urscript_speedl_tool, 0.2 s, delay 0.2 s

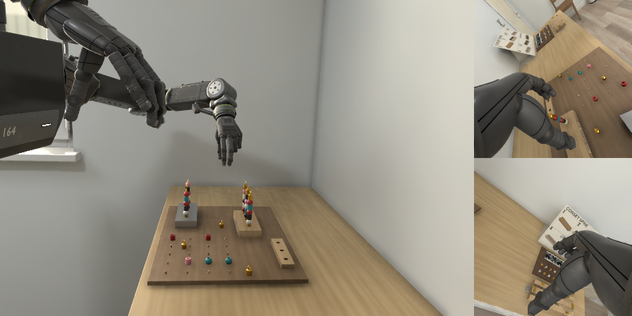R -137 38 417, 0 100 0, 100 0 -9, 81, tips 13 -10 103, 18 89 104, 3 90 105, -11 90 102, -24 88 86. L -30 202 999, 0 100 0, -26 0 97, 68, tips 13 2 104, 20 -76 105, 5 -80 105, -9 -33 56, -18 -33 50. Base. Camera 416, 1 20 98, 100 -3 0

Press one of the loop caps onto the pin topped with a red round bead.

speedl(in_tool([0.000, 0.000, 0.000, 0.00, 0.00, 0.00]), a=5) # right
rq_move(0) # right
set_thumb([0.000, 0.000, 0.000]) # right
set_index([0.000, 0.000, 0.000]) # right
set_middle([0.000, 0.000, 0.000]) # right
set_ring([0.000, 0.000, 0.000]) # right
set_little([0.000, 0.000, 0.000]) # right
speedl(in_tool([0.000, 0.000, 0.000, 0.00, 0.00, 0.00]), a=5) # left
rq_move(156) # left
set_thumb([0.000, -0.044, 0.001]) # left
set_index([0.000, 0.033, 0.000]) # left
set_middle([0.000, 0.036, 0.000]) # left
set_ring([0.000, 0.000, 0.000]) # left
set_little([0.000, 0.000, 0.000]) # left
set_base([0.000, 0.000, 0.00])
